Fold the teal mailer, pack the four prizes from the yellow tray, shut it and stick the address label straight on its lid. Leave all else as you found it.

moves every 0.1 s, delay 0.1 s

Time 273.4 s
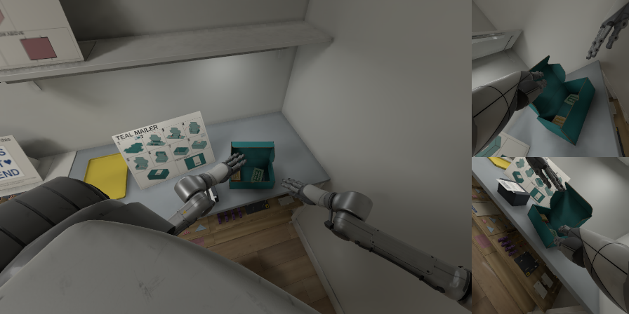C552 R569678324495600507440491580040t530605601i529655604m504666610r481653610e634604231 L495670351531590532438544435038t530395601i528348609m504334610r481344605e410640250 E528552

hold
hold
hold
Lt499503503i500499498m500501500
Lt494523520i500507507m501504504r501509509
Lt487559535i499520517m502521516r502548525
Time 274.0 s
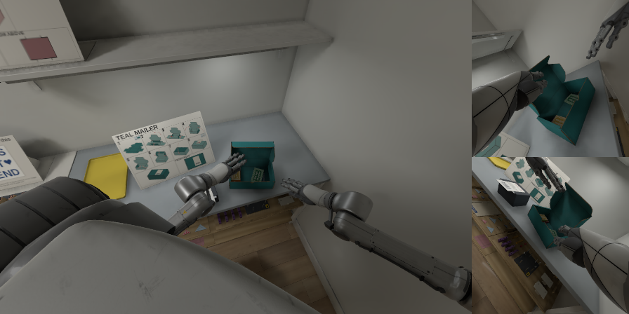C552 R569678323495600507440491580040t530605601i529655604m504666610r481653610e634604231 L495670351531590532438544435038t530397603i528349610m504335611r481344606e410640250 E528552

Lt482593530i498530520m502539522r506596507
Lt484591513i498529517m502541519r508599459
Lm501527509r506560446
Lt496528495m500515502
Lr500502490
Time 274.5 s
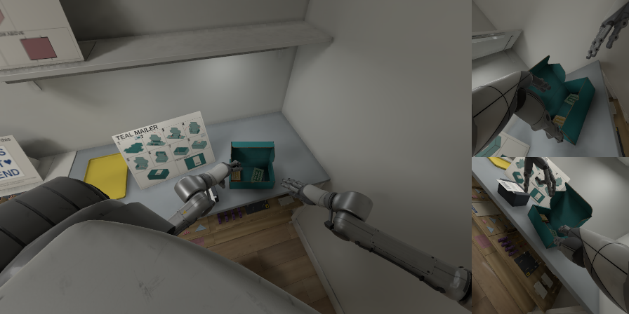C552 R569678323495600507440491580040t530605601i529655604m504666610r481653610e634604231 L495670351531590532438544435104t509507634i526387634m507383636r489457578e410640250 E528552

Lr500500494
L501500500499497503500t501496500i500506501m500505500
L504500502497493507500t501492501i500510501m500508500
L507500504495489509500t502489500i500512500m500510500
L508500505495487510500t502490500i500510500m500510500e540514503
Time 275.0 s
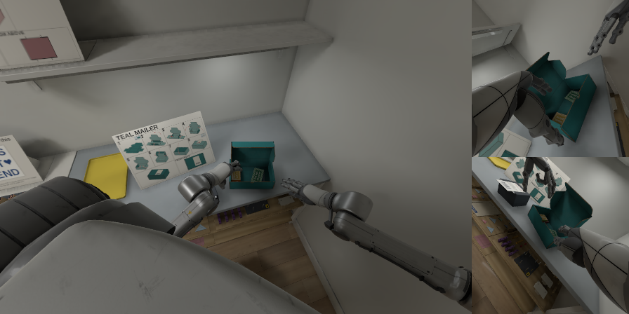C552 R569678323495600507440491580040t530605601i529655604m504666610r481653610e634604231 L496671351523592531440538429093t510503634i526395636m507393635r489457572e416643249 E528552

L508501505495487511500t501491500i500504500m500510500e533511510
L508501505495488511500t501496500i500504500m500505500e528509516
L508502507495487510500t500497500i500503500m500505500e526507521
L508505509495487510500t500493500i500504500m500502500r500500499e525506525
L510507511496487510500t500499500i500501500m500501500e525505528
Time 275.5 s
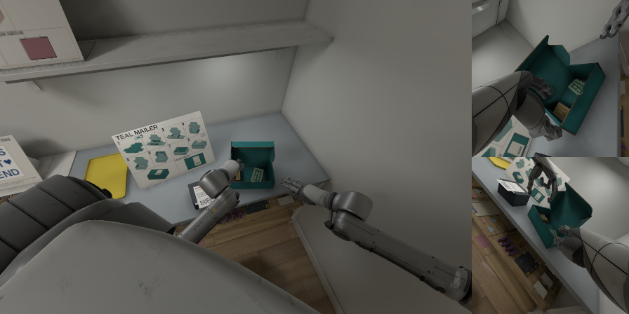C552 R569678323495600507440491580040t530605601i529655604m504666610r481653610e634604231 L500673355497597523456519413071t512492634i526405635m507405635r489457572e435648257 E528552

L512510513497486510500m500501500e525504532
L512511515497486510500e525502535
L512511516497487509500e525500536
L509508513498490507500e520498529
L504503506499495504500e510498516
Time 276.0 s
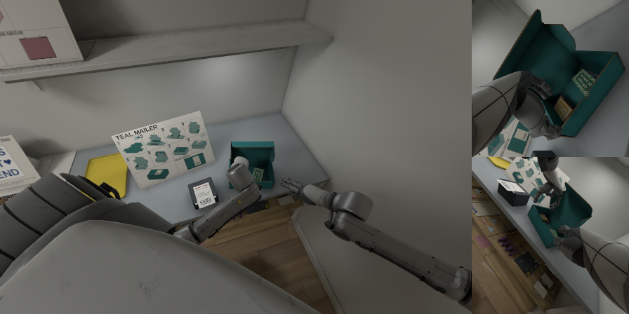C552 R569678323495600507440491580040t530605601i529655604m504666610r481653610e634604231 L505678362478596515474509404071t512492634i526405635m507405635r489457571e445649270 E528552

hold
hold
hold
hold
L499507512500496502500t499503500i500497500m500497500e500497521
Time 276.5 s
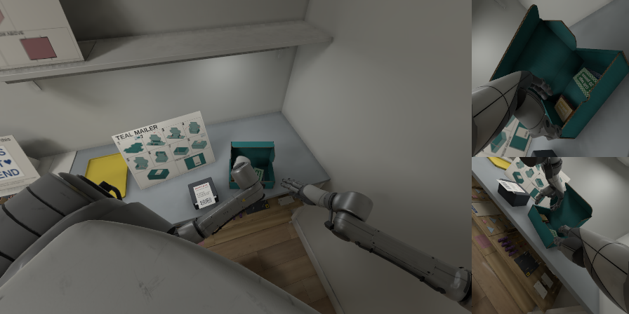C552 R569678323495600507440491580040t530605601i529655604m504666610r481653610e634604231 L505679363475596514476508403071t512492634i526405635m507405635r489457571e447649274 E528552

L498514523499492504500t500502500i500499500m500498500e500494538
L496518523499492504500t499505500i500496500m500495500e499493538
L496520516500494503500m500497500e497494527
L496520508501496502500e498496515
L496519503501498501500
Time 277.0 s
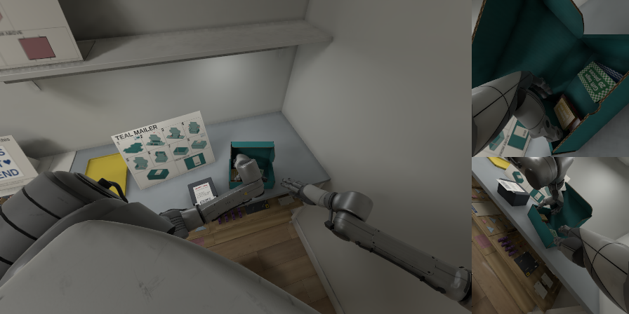C552 R569678323495600507440491580040t530605601i529655604m504666610r481653610e634604230 L504687371468594510487506401080t511497634i526401635m507401635r489457571e446646287 E528552

L497517501
L498516500
L498516500
L498515499
L498509499
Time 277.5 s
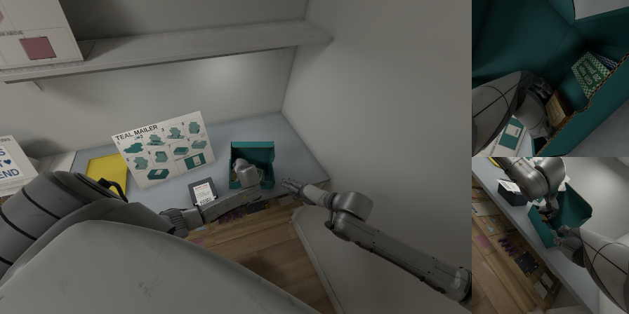C552 R569678323495600507440491580040t530605601i529655604m504666610r481653610e634604230 L503697373467594510488506401081t511498634i526401635m507401635r489457571e446646288 E528552

hold
hold
Lt500499500i500502500m500502500
Lt501496500i500505500m500505500
Lm500505500
Lt501496500i500505500m500505500
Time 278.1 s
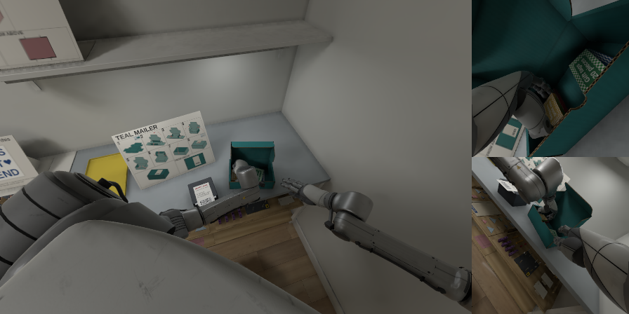C552 R569678323495600507440491580040t530605601i529655604m504666610r481653610e634604230 L502698372467594510488507401078t511496634i526403635m507403635r489457571e446646288 E528552

Lt501496500i500505500m500505500
Lt501496500i500505500m500505500
Lt500501500i499500500m500505500
Lt500501500m500505500
Lm500505500
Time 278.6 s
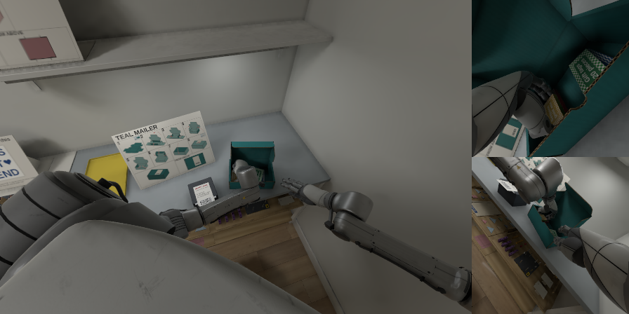C552 R569678323495600507440491580040t530605601i529655604m504666610r481653610e634604230 L502698372467594510488507401068t511493634i526407635m507411635r489457571e446646288 E528552

Lt500495500i500502500m500501500
Lt501490500i500504500m500501499r500499498
Lt501490500r500500497
Lt500490500i500505500m500504499r500500497
Lt500490500i500506500m500505500r500500497
Lt500489500i500507500r500500497
Lt500489500r500500497
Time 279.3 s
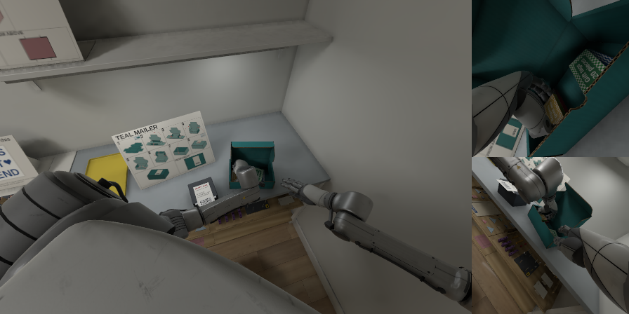C552 R569678323495600507440491580040t530605601i529655604m504666610r481653610e634604230 L502698373467594510488507401064t512491634i526408635m506413635r489456567e446646288 E528552

Lt500489500r500499497
L500500499t500489500r500499497
L502499500t500489500r500499497e501498506
L505498500t500489500e501497510
L505498501t500489500r500499498e500497511
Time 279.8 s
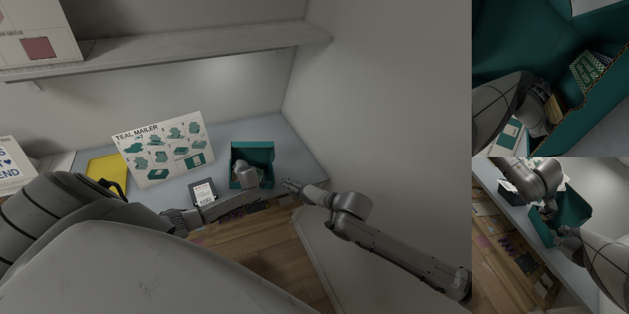C552 R569678323495600507440491580040t530605601i529655604m504666610r481653610e634604231 L503698373467594510488507401064t512491634i526408635m506414635r489455562e446646290 E528552

L504499500t500489500i499507500e500497510
L503500500t500489500r500498499
L502500500t500492500i499505500m500502500r500499500
L502500500t500497500i500502500m500501500r500501500
Lt500501500i500499500m500499500
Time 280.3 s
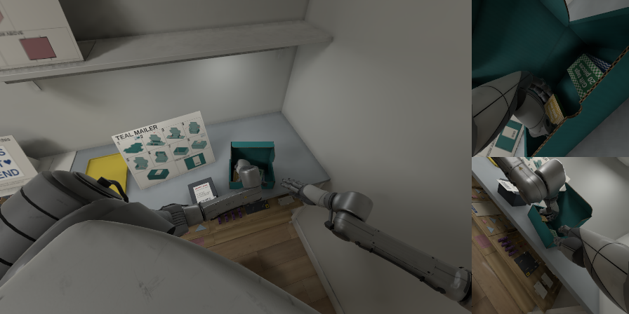C552 R569678323495600507440491580040t530605601i529655604m504666610r481653610e634604230 L505698373467594510488507401064t512491634i526408636m506414635r489453560e447645292 E528552

hold
L499500499t500501500i500499500m500498500
Lt500501500i500499500m500498500
Lt500503500i500497500m500496500
Lt499505500i500495500m500491500r500501503
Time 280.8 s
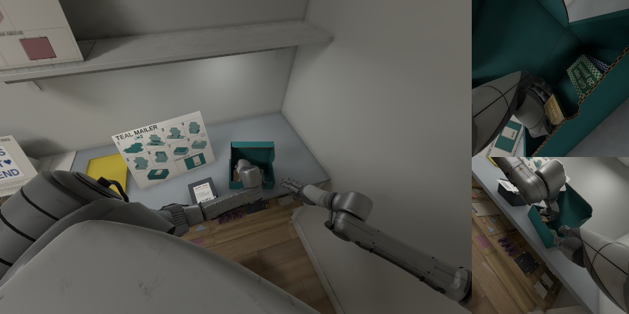C552 R569678323495600507440491580040t530605601i529655604m504666610r481653610e634604230 L506698373467594510488507401068t511493634i526406636m506412635r489455560e447645292 E528552

Lm501487501r500501506
Lt500502500m500492501r500501508
Lm500497500r500501506
Lm500501500r500500504
Lr500500503
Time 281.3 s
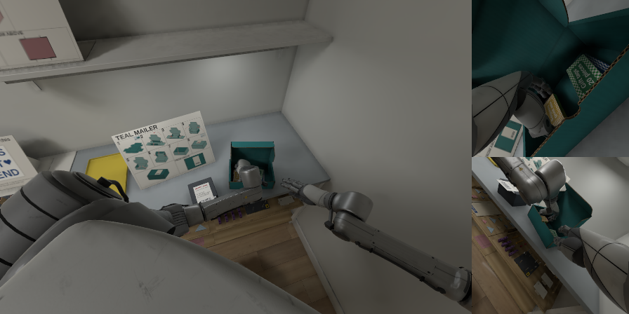C552 R569678323495600507440491580040t530605601i529655604m504666610r481653610e634604230 L506698373467594510488507401080t511497634i526401636m507400636r489457568e447645292 E528552

hold
L499498499
L499490500
L500480500t500501500i500501500m500501500
L500474498500500499500t500498500i500503500m500503500
L500472496500501497500
